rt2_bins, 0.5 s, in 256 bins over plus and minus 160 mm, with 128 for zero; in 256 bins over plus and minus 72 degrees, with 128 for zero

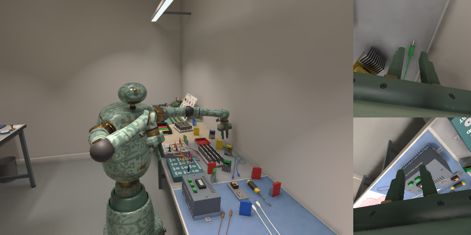R 406 -132 238, 30 6 -95, -18 98 0, 27. L 464 691 74, 7 9 -99, 67 73 12, 27. Base. Camera 990 -903 730, -51 81 -28, 85 53 -1

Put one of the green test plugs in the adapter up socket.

0 128 128 128 128 128 128 192 138 130 89 125 131 130 201 128 128 128
